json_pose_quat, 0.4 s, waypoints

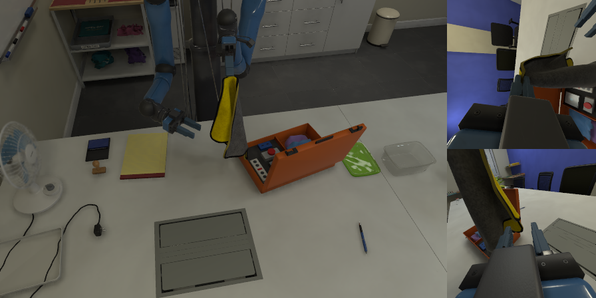R 548 -129 318, 59 79 -16, 80 -59 0, 41. L 516 16 546, 87 -11 -48, -48 6 -88, 6. Base. Camera 1443 -162 1182, -67 11 -74, 17 99 0
{"right": {"position": [0.548, -0.129, 0.318], "rotation": [0.290, -0.680, -0.344, -0.578], "gripper": 0.041}, "left": {"position": [0.516, 0.016, 0.546], "rotation": [0.336, -0.571, 0.645, -0.382], "gripper": 0.006}, "base": [0.000, 0.000, 0.000]}

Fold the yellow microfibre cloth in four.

{"right": {"position": [0.539, -0.096, 0.320], "rotation": [0.247, -0.700, -0.287, -0.605]}, "left": {"rotation": [0.336, -0.570, 0.645, -0.382], "gripper": 0.007}}
